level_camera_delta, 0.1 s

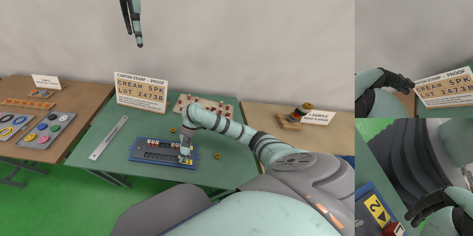R 28 508 203, -25 97 0, -11 -3 -99, 26, tips 13 20 104, 20 58 105, 6 59 106. L -102 101 347, 0 100 0, 39 0 -92, 81, tips 13 10 103, 20 -89 104, 5 -89 105. Base. Head -23 47. Camera 571, 2 77 63, 100 -3 0

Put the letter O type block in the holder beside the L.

R509477534500529497501t500500500i500499500m500501500 L500500500i500500500m500500500 B500500500
